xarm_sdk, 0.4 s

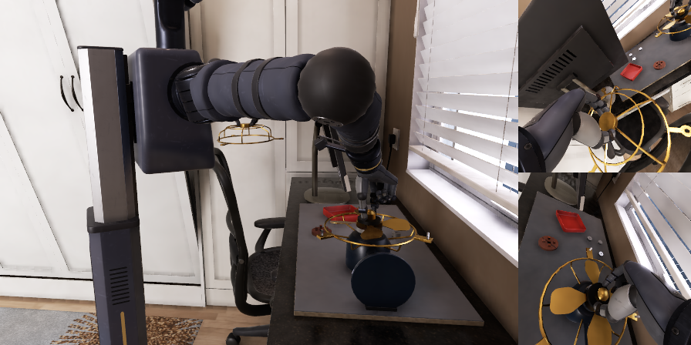R 464 -289 157, -1 0 -100, 91 40 -1, 21, tips 15 22 124, 15 72 125, 6 43 74, -10 40 66, -21 39 59. L 404 321 326, 0 0 -100, -87 49 1, 33, tips 15 -23 124, 23 -71 126, 7 -72 125, -10 -43 56, -22 -42 51. Base. Camera -117 -932 454, 41 89 -23, 91 -42 -2
right.set_servo_cartesian([463.9, -288.6, 157.3, -179.3, -0.2, 113.8])
right.set_gripper_position(184)
right.move_thumb(14.9, 22.1, 124.1)
right.move_index(14.9, 72.3, 125.4)
right.move_middle(6.2, 43.5, 73.9)
right.move_ring(-9.8, 40.2, 65.8)
right.move_little(-21.4, 39.4, 59.1)
left.set_servo_cartesian([404.2, 321.4, 325.6, 179.7, 0.1, -119.5])
left.set_gripper_position(294)
left.move_thumb(15.1, -23.1, 124.5)
left.move_index(22.7, -71.1, 125.5)
left.move_middle(6.6, -71.6, 125.3)
left.move_ring(-9.9, -43.2, 55.9)
left.move_little(-21.8, -41.7, 51.1)
base.move(0.0, 0.0, 0.0)

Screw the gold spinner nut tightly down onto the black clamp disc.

right.set_servo_cartesian([465.1, -290.4, 157.5, -179.8, -0.1, 141.7])
right.set_gripper_position(186)
right.move_thumb(14.9, 22.5, 124.1)
right.move_index(14.8, 72.6, 125.4)
right.move_middle(6.1, 43.7, 74.0)
right.move_ring(-9.8, 40.1, 66.0)
right.move_little(-20.8, 39.5, 58.4)
left.set_servo_cartesian([404.2, 321.3, 325.9, 179.7, 0.1, -119.5])
left.set_gripper_position(161)
left.move_thumb(17.1, -40.2, 120.5)
left.move_index(23.7, -61.7, 123.5)
left.move_middle(4.6, -62.6, 122.3)
left.move_ring(-10.0, -43.4, 55.7)
left.move_little(-21.4, -41.7, 51.1)
base.move(0.1, 0.0, 0.0)
